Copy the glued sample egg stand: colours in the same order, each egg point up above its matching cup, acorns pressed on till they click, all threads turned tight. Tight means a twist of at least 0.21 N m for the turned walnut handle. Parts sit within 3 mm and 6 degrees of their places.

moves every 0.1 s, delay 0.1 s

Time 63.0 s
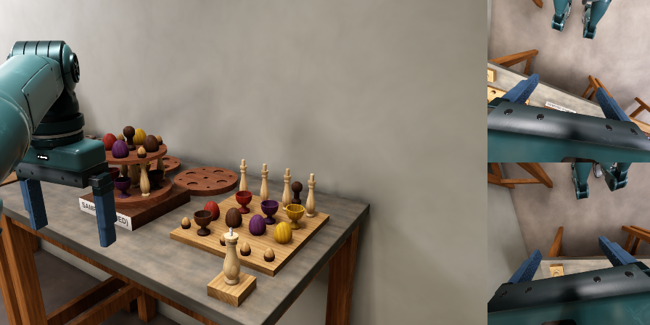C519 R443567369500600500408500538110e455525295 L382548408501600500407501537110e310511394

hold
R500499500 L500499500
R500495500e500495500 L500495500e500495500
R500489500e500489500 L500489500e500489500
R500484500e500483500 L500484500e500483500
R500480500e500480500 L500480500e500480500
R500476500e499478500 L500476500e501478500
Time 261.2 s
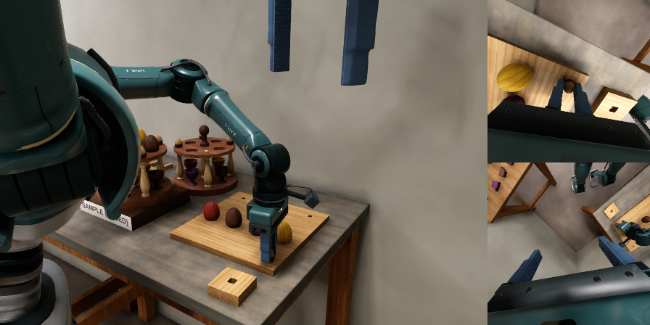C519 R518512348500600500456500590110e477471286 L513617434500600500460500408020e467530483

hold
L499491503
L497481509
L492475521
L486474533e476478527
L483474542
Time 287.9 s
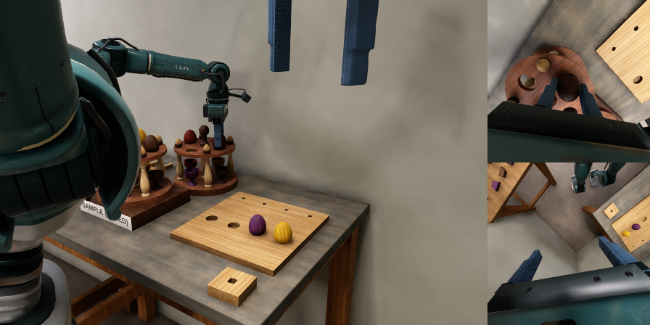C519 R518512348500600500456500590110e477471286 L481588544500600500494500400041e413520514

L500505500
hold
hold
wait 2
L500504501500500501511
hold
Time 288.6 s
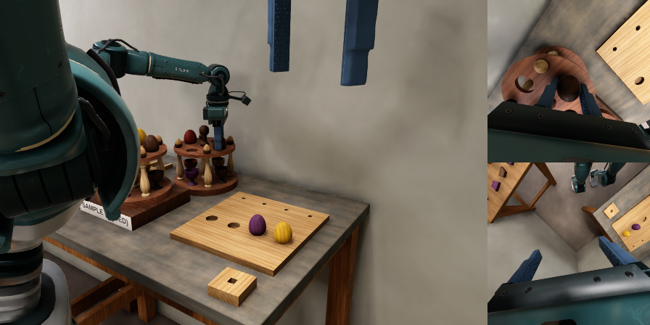C519 R517512348500600500456500590110e477471286 L481589544500600500494500400041e413520514

L500503500
Le501497500
hold
hold
hold
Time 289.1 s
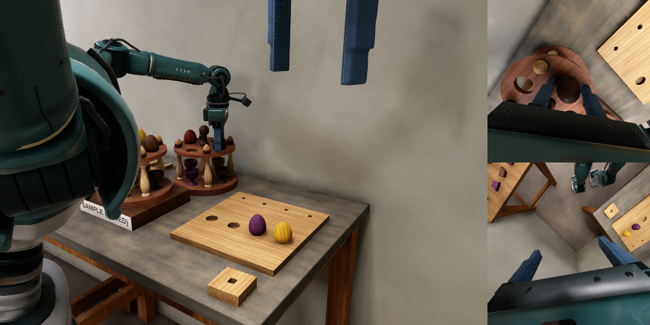C519 R518512348500600500456500590110e477471286 L481589544500600500494500400052e414520514

hold
hold
L500489500
L500477499
L503466491
L506462481
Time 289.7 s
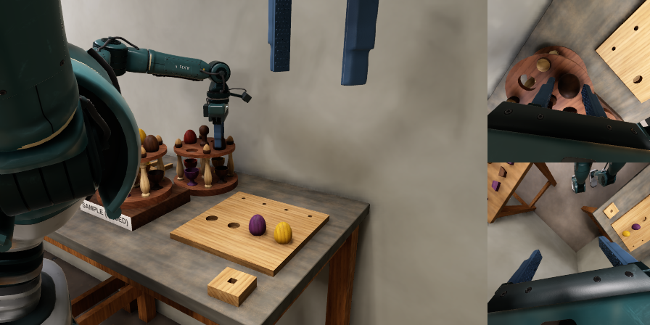C519 R518512348500600500456500590110e477471286 L481583543500600500494500400052e413517514

L511469468
L514480457500500500503e502488498
L516491451e506488497
L517498449e510493497
L517504448e514497497
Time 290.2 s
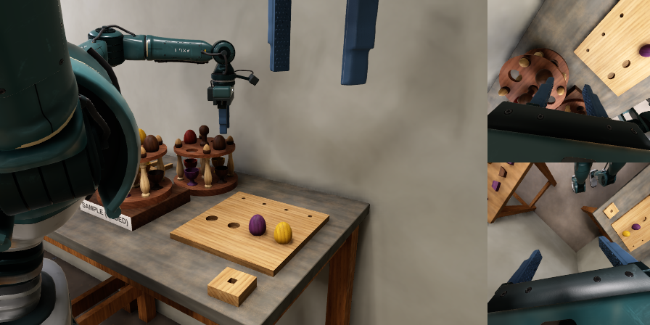C519 R518512348500600500456500590110e477471286 L488571523500600501494501400055e414511513

L518507449e518496496
L517510450
L516512449499500500503
L516515449
L517516451
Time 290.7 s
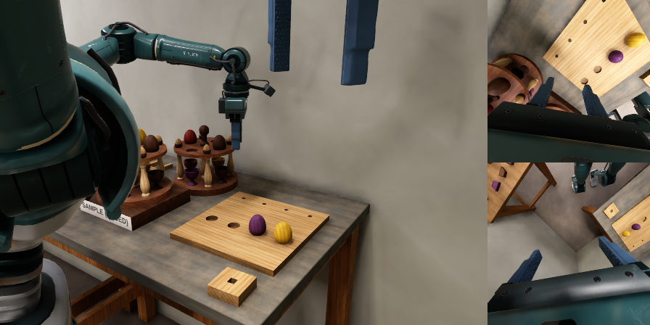C519 R518512348500600500456500590110e477471286 L497576495500600500494500400058e426510510

L516519452
L515521453e531500487
L515525455e533504485
L514528459e531509485
L510530468
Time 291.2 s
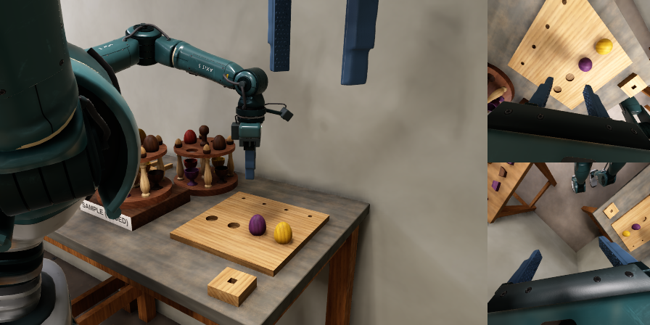C519 R518512348500600500456500590110e477471286 L506588470499600500494500400058e444513503

L506530480
L503526490
L501520497
L501511500
L500504500
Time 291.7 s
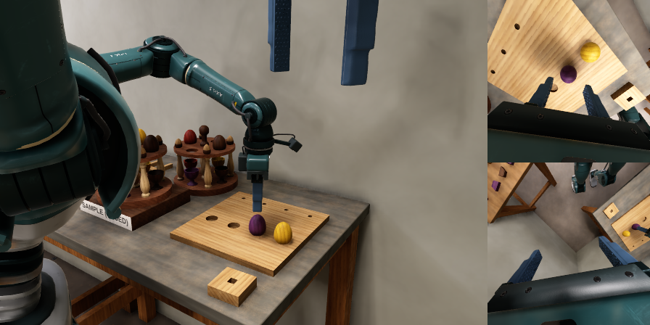C519 R518512348500600500456500590110e477471286 L508601463499600500494500400058e450519500

hold
hold
hold
L500509500
L499519499
L499526499
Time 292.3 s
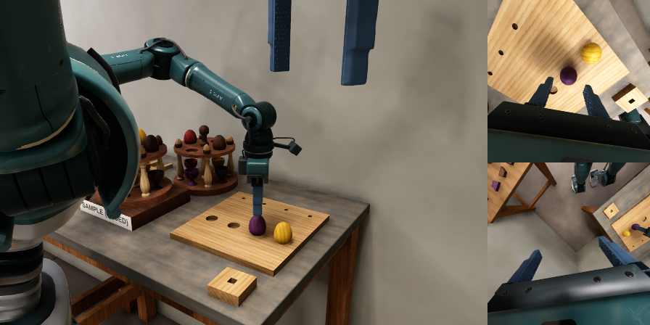C519 R518512348500600500456500590110e477471286 L508604462500600500494500400058e450521500

L500527500
L500523500
L500517500
L500509500
L500503500
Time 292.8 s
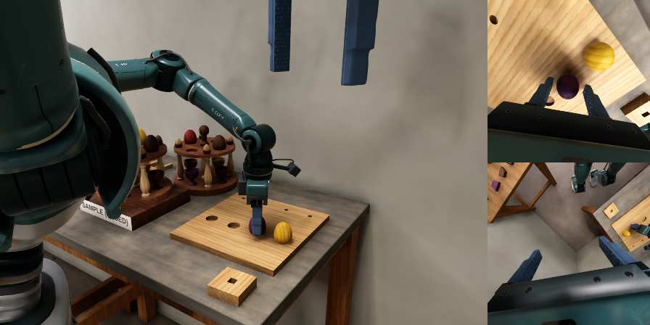C519 R518512348500600500456500590110e477471286 L508616462500600500494500400058e452527498

hold
L500500500500500500475
hold
hold
hold
hold
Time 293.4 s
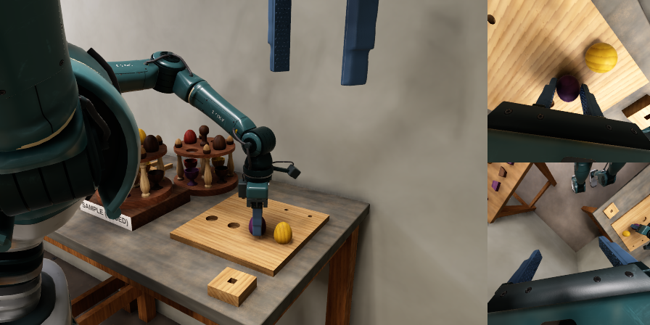C519 R518512348500600500456500590110e477471286 L508616463500600500494500400042e452527498

hold
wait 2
L498490501
L496479505
L490470517e482480512
L483466529500499500500
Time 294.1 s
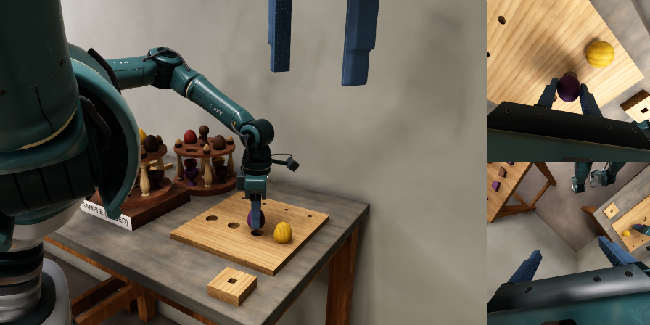C519 R518512348500600500456500590110e477471286 L506608466500600500494500400041e448522501

L478466537500498500500
L476468540500497500500
L475470541500497500500
L474471541500497501500
L474472542500497501500
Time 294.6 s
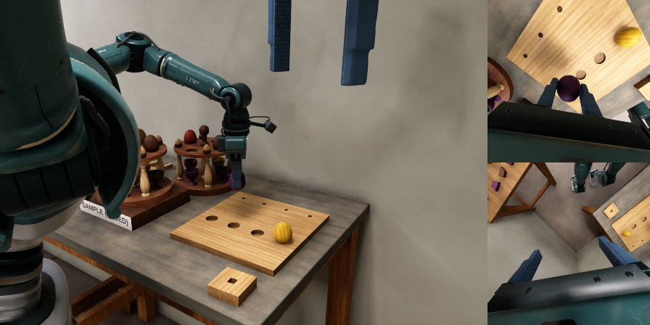C519 R518512348500600500456500590110e477471286 L493591486501600500499500400041e425515511

L474473543500497501500e459494508
L474474544501496501500e462494505
L474475543501496500500
L473477544500497500500
L472478545500497501500
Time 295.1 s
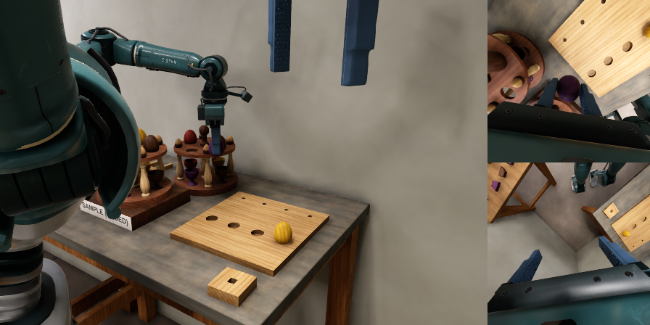C519 R518512348500600500456500590110e477471286 L479577510501600500505500400041e404514514

L472480546500496501500
L472484546
L472493547501497500500
L473503545501497500500
L479517534
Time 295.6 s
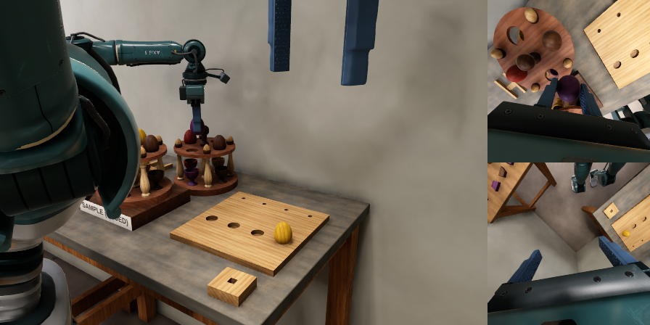C519 R518512348500600500456500590110e477471286 L463571534501600500511499401041e391518513

L488527520
L495528509
L499522502e501500500
L500512500
hold
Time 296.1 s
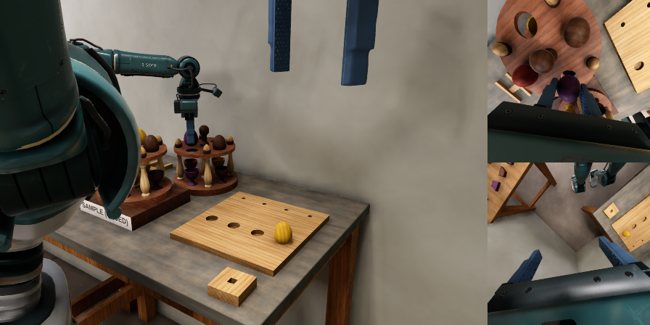C519 R518512348500600500456500590110e477471286 L460583540500600500511500401041e390520513

hold
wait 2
L500505500
L500509500
L500510501
L500509501
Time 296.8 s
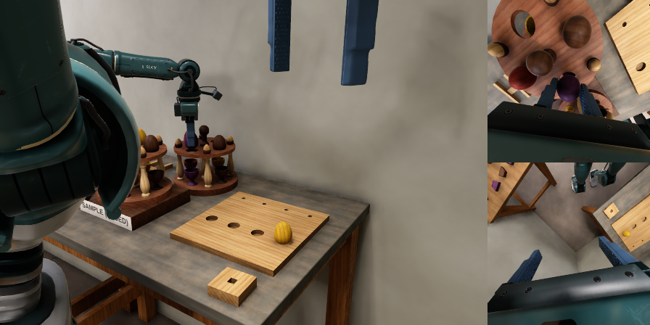C519 R518512348500600500456500590110e477471286 L460586540500600500511500401041e390520514

L500509500
L500508500
L500505500
hold
hold
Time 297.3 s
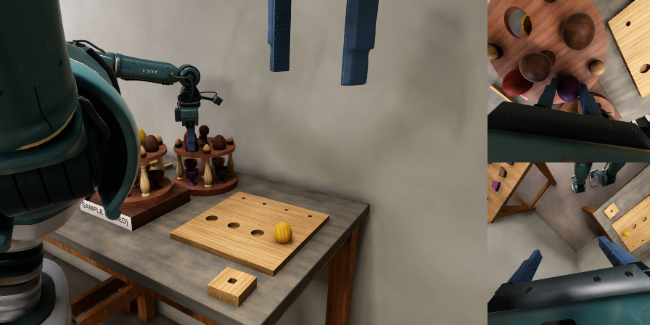C519 R518512348500600500456500590110e477471286 L460588540500600500511500401041e391521514

hold
hold
L499504500500500501511
hold
hold
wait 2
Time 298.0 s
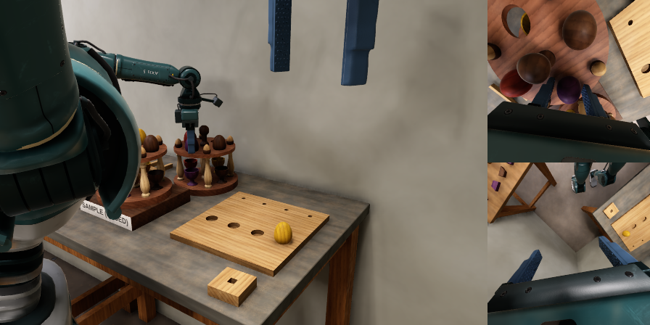C519 R518512348500600500456500590110e477471286 L460590540500600500511500401052e391521514

hold
hold
L500489500
L501476498
L507466492
L513462483
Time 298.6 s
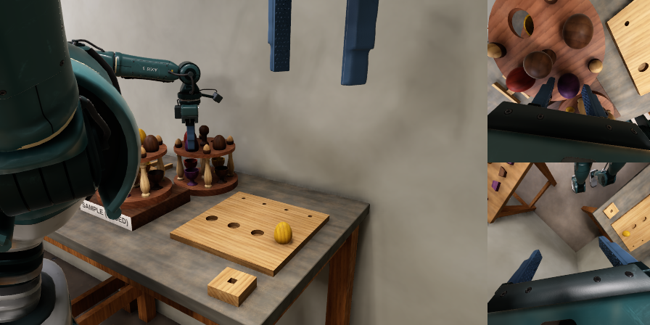C519 R518512348500600500456500590110e477471286 L460583539500600500511500401052e391520513

L521467472500501500500
L526476463500502500500
L530484458500502500500e522484500
L531491456499502500503
L532496456499503500500
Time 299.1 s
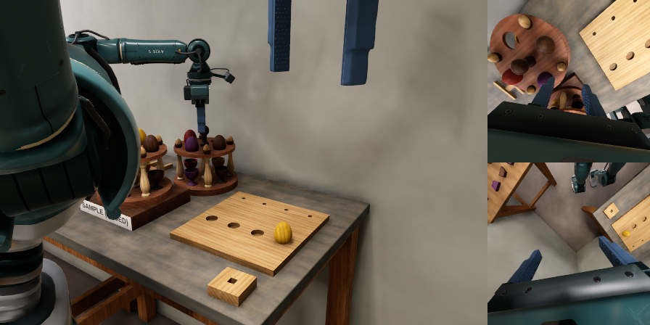C519 R518512348500600500456500590110e477471286 L473569522500600501508501400053e400513514

L532499456500503500500
L532501455500503500500
L532503455499503499500
L531506455499503500500e538489491
L531508456500503500503
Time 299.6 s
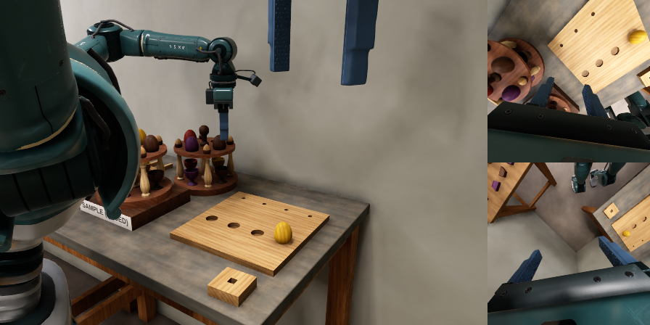C519 R518512348500600500456500590110e477471286 L491569498500600500503500400055e419507511

L532509457500503499500
L531511456
L531513457500502500500
L531516457500503500500
L530520459500503499500
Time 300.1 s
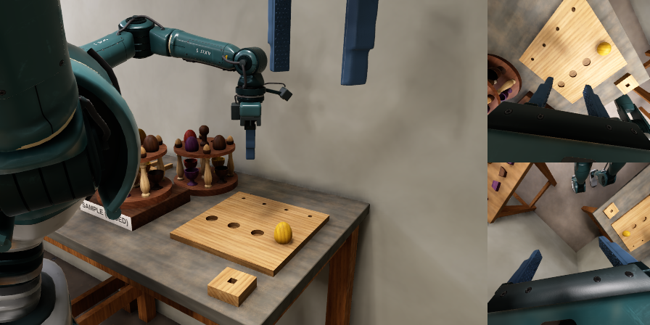C519 R518512348500600500456500590110e477471286 L508575474499600500498500400058e442507502

L528523461499503499500e537507476
L526529464e535510475
L523534468500502500500e532518476
L516535478
L509534488
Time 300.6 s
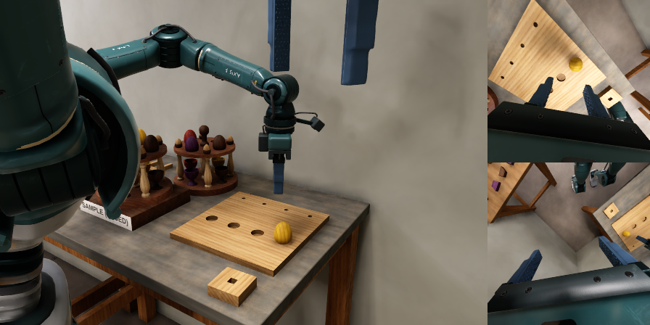C519 R518512348500600500456500590110e477471286 L521590455499600500494500400058e460515490

L503528496
L500521499
L500511500
hold
hold
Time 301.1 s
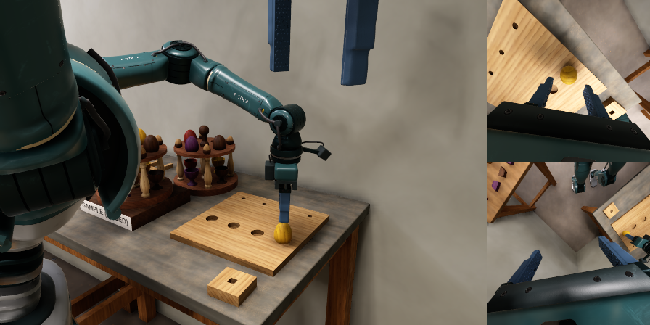C519 R518512348500600500456500590110e477471286 L523602453499600500494500400058e462520488

hold
hold
L500509500
L500519500
L499525499
L499526499
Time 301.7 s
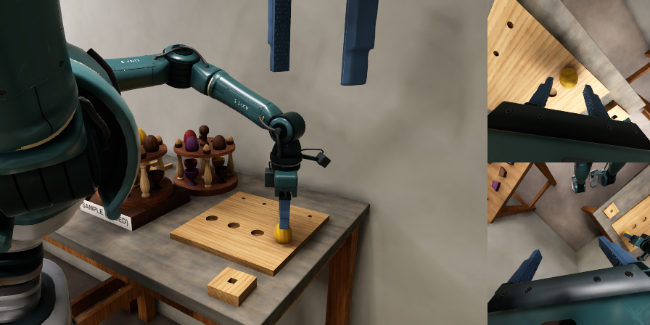C519 R518512348500600500456500590110e477471286 L523608453499600500494500400058e463524487

L500523500
L500518500
L500510500
hold
hold
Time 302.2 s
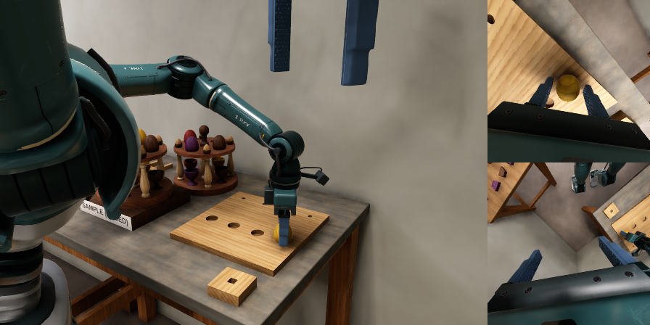C519 R518512348500600500456500590110e477471286 L523616453500600500494500400058e464528486

L500500500500500499475
L500500500
L500500500500500500500
hold
hold
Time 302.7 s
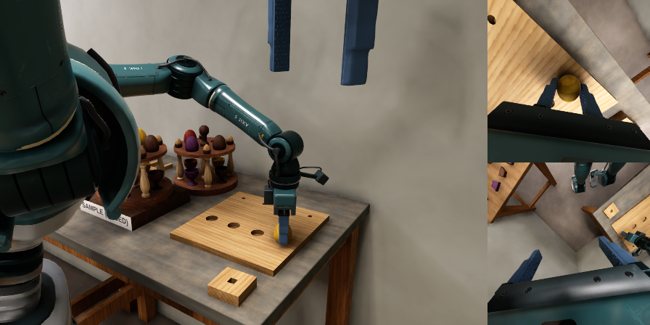C519 R518512348500600500456500590110e477471286 L523616453500600500494500400041e464528487

hold
hold
L500500499500500500490
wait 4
L500490500
L499478501
L497466509
L493460518
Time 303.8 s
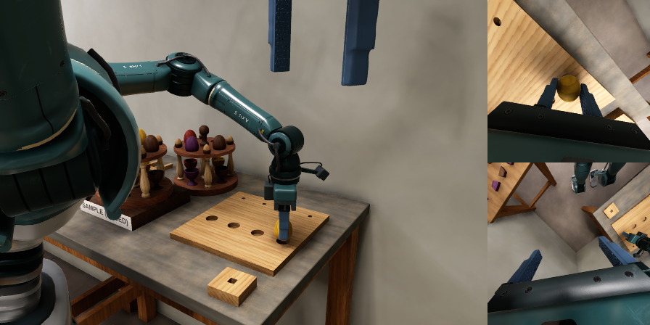C519 R518512348500600500456500590110e477471286 L522610453500600500493500400041e462524489

L489458527e479474519
L486461534e474476521
L484465538e470481522
L483468541e470485520
L483471543
